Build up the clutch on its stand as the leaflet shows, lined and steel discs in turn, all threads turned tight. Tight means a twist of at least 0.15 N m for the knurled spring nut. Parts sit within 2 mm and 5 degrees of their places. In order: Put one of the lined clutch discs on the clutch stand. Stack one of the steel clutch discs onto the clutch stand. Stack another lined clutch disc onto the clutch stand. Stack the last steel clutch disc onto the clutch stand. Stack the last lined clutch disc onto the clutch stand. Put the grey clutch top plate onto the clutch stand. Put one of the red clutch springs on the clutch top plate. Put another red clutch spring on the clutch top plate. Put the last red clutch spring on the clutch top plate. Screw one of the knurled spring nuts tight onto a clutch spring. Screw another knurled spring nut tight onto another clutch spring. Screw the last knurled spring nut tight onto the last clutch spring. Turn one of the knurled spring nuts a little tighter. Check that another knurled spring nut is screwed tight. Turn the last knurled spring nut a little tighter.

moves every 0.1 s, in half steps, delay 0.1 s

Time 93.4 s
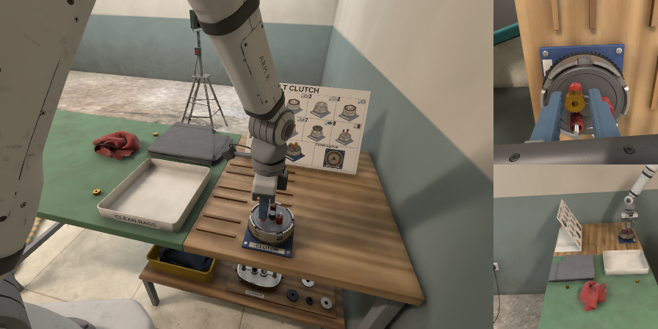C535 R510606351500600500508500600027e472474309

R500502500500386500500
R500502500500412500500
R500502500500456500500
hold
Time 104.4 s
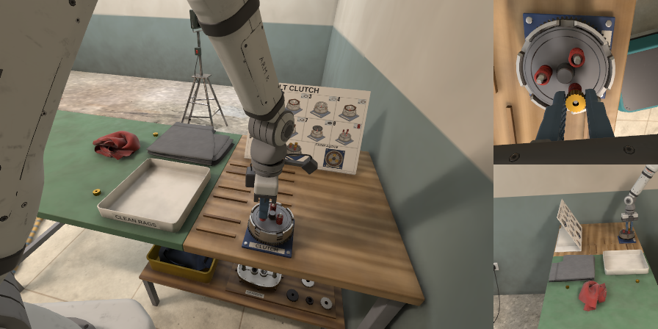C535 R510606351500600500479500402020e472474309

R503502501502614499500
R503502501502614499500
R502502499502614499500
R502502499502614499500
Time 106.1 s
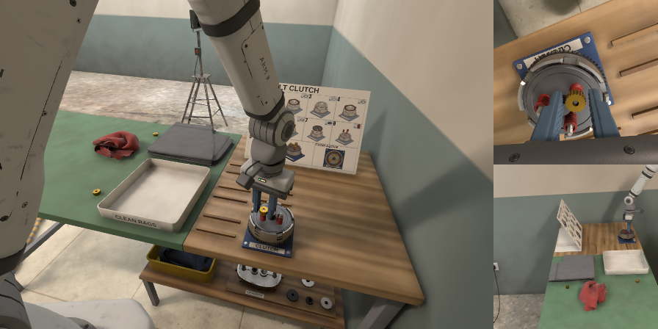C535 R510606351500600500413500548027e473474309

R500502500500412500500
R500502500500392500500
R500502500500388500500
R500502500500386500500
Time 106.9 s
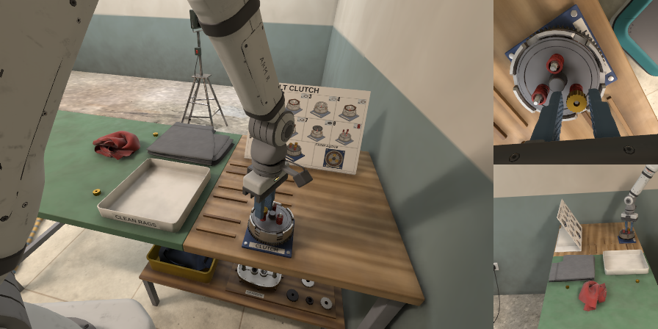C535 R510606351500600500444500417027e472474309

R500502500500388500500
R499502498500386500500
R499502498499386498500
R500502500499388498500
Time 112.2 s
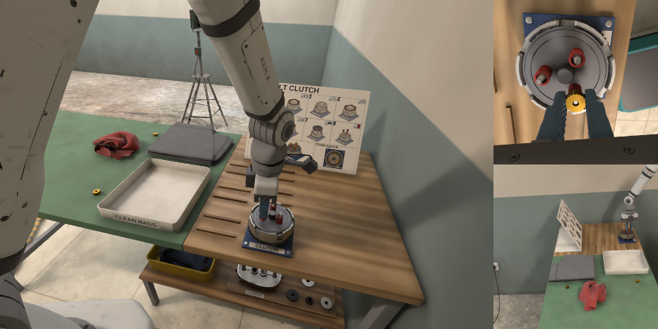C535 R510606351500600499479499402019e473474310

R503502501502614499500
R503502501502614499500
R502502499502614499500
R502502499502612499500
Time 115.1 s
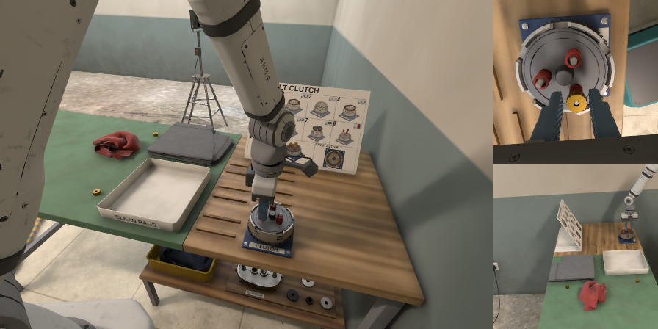C535 R510607351500600501488500401027e473474309

R500502500498478501500
hold
R500502500500500500500
hold
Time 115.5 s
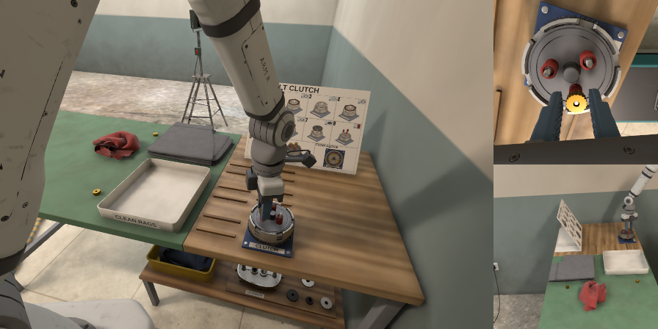C535 R510607351500600500515500401027e473474310

R500502500500500500473
hold
hold
hold
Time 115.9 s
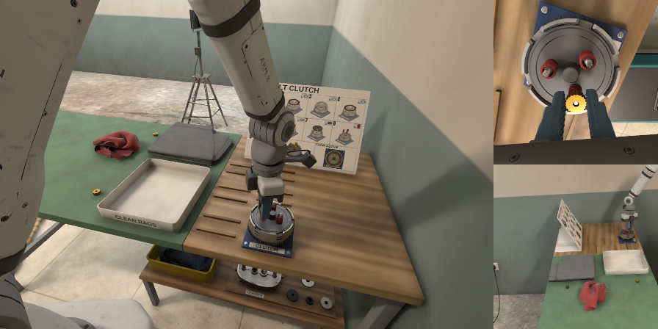C535 R510607351500600500515500401021e473474310

R500502500502508499500
R500502500502542499500
R500502500500578500500
R500502500501598502500
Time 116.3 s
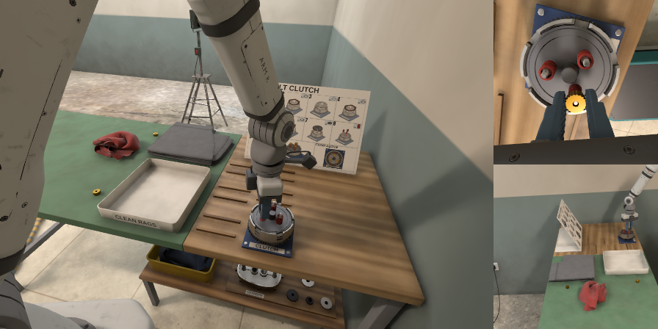C535 R510607351500600500503500400020e472474309

R500502500501602502500
R500502500500602500500
R501502502500602500500
R501502502502600499500
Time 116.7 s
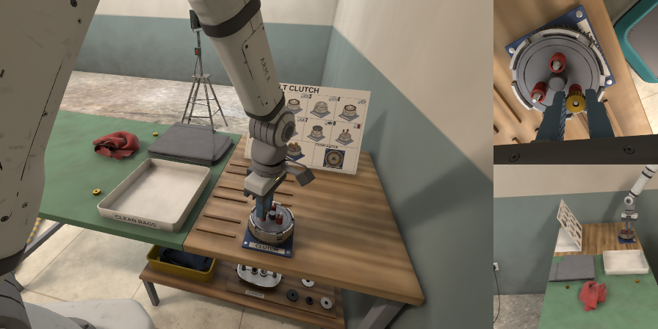C535 R510607351500600500436500424020e473474310

R501502502502602499500
R501502502502602499500
R501502502500602500500
R501502502500602500500
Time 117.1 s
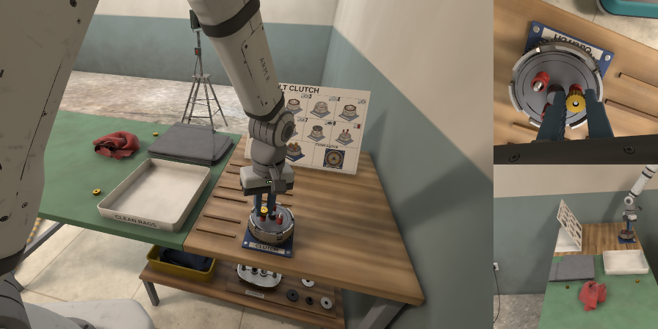C535 R510607351500600500401500486019e473474310

R500502500502596499500
R500502500502562499500
hold
R500502500500506500500
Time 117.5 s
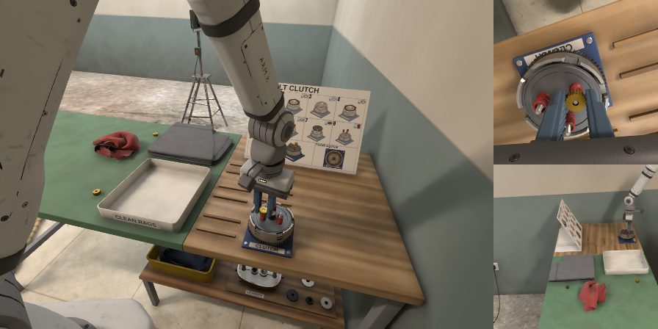C535 R510607351500600500411500546020e472474309

hold
hold
R500502500500500500510
R500502500500500500507
hold
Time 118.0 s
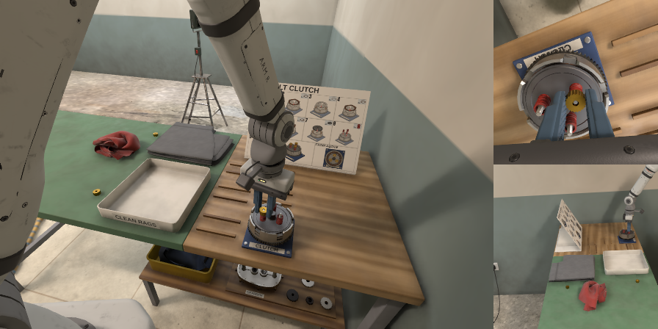C535 R510607351500600500413500548020e473474310

hold
hold
hold
R500486500500498500500
R494470501500492500500
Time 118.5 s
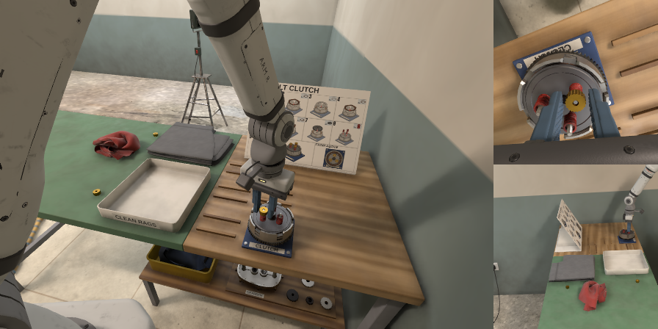C535 R510607351500600500413500548027e473474310

R472466507500478500500
R446472514500464500500
R423480522500450500500
R407488527500442500500
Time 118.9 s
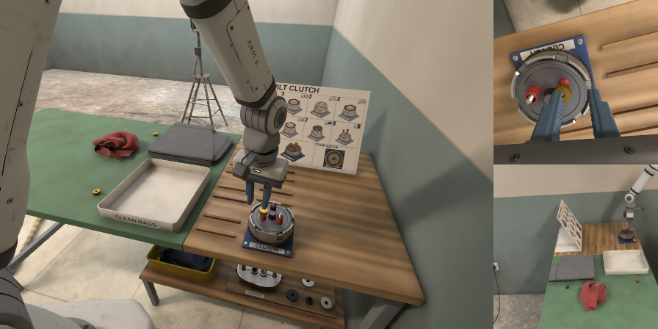C535 R504600352500600500406500535027e467470306

R399496529498438501500
R398498531498438501500
R397500530500438500500
R397502530501438502500
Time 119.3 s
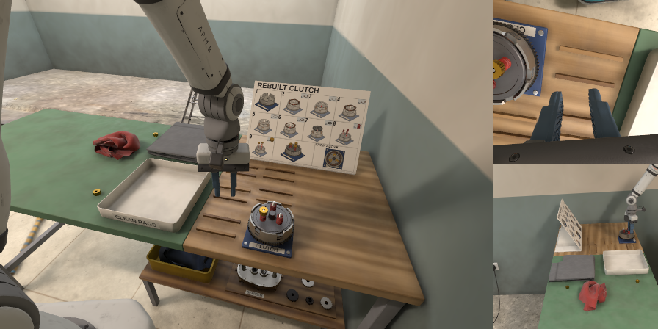C535 R483598358501600499400500491027e456468307

R397504530501438502500
R398504531501438502500
R397502530500438500500
R397502530498438501500
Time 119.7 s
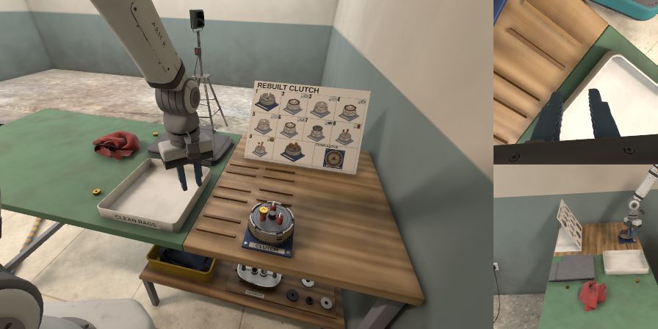C535 R462598365501600500415501447027e446467309

R397502530499438503500
R399502529501440502500
R399502529501440502500
R398502531500438500500
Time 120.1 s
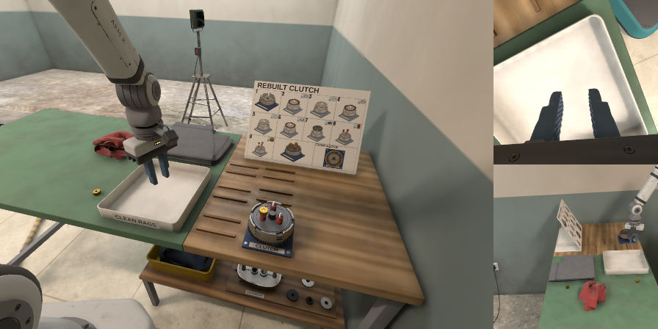C535 R440598371501600500447500415027e437468313

R398504531500438500500
R397504530499438503500
R397502530499438503500
R399506529500438500500
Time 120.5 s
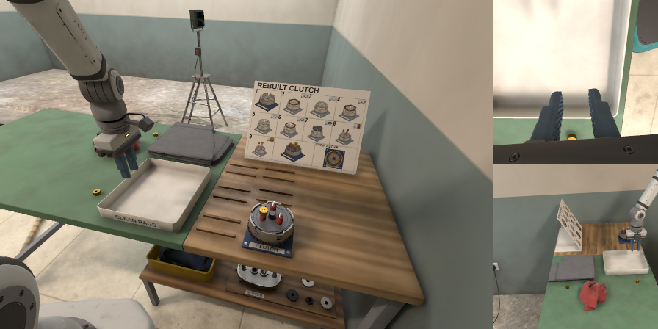C535 R418598377500600500491500400027e427470317

R399514529500440500500
R404526528501440502500
R410542527501438502500
R421558523500438500500
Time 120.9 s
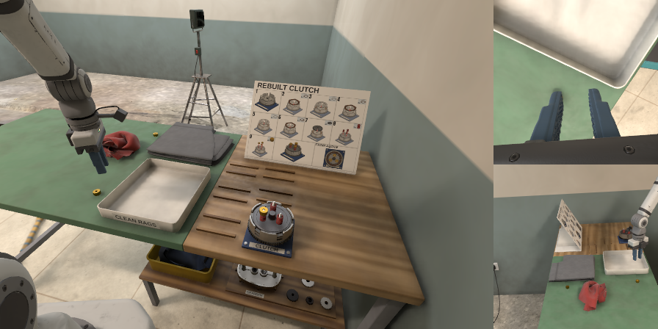C535 R397600384501600500536500407027e416475323

R441574517500444500500
R462580510501452502500
R482566505501472502500
R494544501
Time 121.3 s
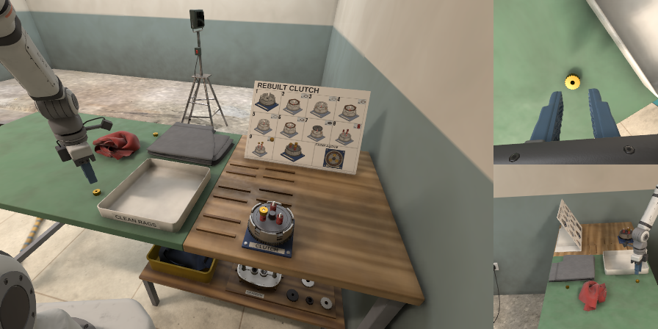C535 R383615387501600500571500430027e407486332

R500522500
hold
hold
hold
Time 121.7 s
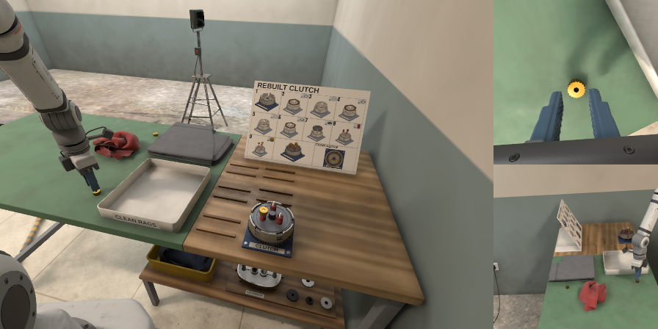C535 R383620388500600500574500433027e405489335

R500520500500500500509
R503538501
R503540501
R500530500
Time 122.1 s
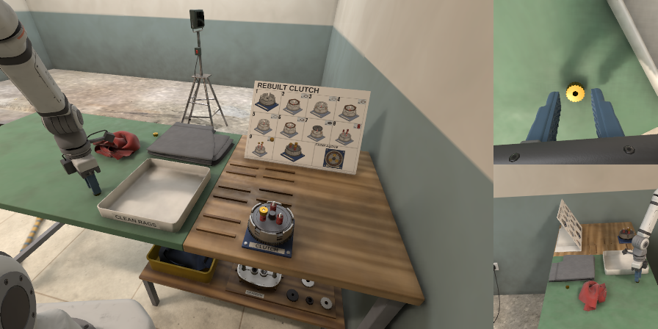C535 R383624388500600500574500433036e405492337

R499518498
hold
hold
R500506500500500500464
hold
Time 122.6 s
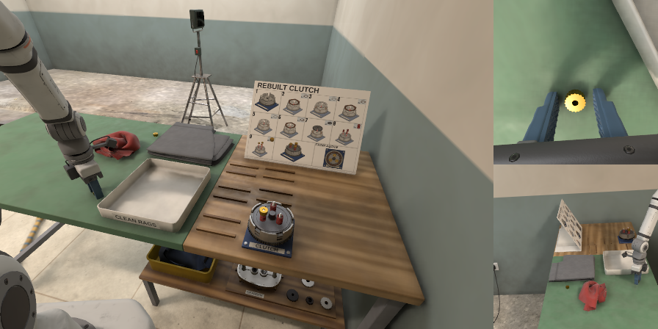C535 R383628388500600500574500433036e404494339

hold
hold
hold
hold
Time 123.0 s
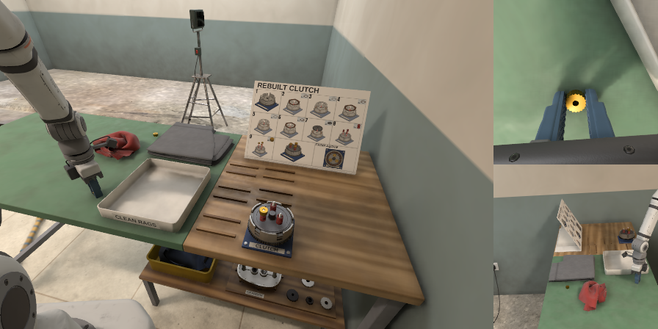C535 R383628388500600500574500433020e404494339

hold
hold
R500486500501494502500
R503462501501484502500
R511430499500468500500
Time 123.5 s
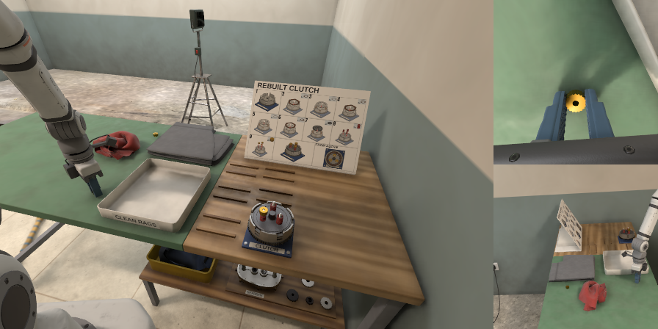C535 R383626388500600500576500435020e404493338

R521412493499452498500
R538410490499442498500
R557418487500440500500
R575434483500440500500
